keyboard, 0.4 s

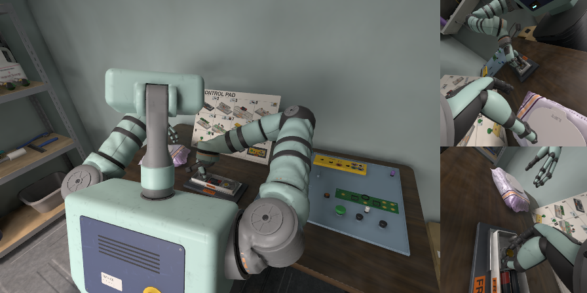R -119 559 698, -1 100 1, -34 -1 94, 9, tips 13 23 104, 13 52 105, 6 37 53. L -285 464 864, 0 100 0, -88 1 47, 81, tips 13 10 103, 18 -89 104, 3 -90 105. Base. Camera 1342, -5 52 85, 100 9 0

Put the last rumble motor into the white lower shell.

R> z3 thumb -2 -17 4 index -3 17 6
